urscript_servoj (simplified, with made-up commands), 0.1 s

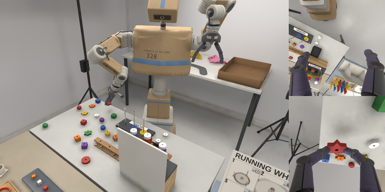R joints 89 23 -141 128 -72 -19 -150, 190 -369 859, -12 -42 -90, 96 -28 0, 29, tips 0 -24 145, 0 22 145. L joints 157 15 -136 87 -77 62 53, 376 250 1284, 3 0 -100, -1 100 0, 126, tips 0 75 146, 0 -74 147. Torso joints 576. Base. Camera 1410 29 1630, -87 -9 -49, -11 99 1
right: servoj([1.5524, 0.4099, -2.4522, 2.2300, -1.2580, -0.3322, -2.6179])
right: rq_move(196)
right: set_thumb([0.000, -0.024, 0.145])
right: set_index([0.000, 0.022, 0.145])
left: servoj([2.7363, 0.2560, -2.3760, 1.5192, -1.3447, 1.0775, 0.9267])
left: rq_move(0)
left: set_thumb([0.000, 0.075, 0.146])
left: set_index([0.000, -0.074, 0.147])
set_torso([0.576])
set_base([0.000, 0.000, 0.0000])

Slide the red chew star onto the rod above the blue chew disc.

right: servoj([1.6510, 0.4467, -2.3847, 2.2269, -1.2706, -0.1482, -2.5271])
right: rq_move(225)
right: set_thumb([0.000, -0.011, 0.141])
right: set_index([0.000, 0.004, 0.139])
set_base([0.000, 0.000, 0.0004])
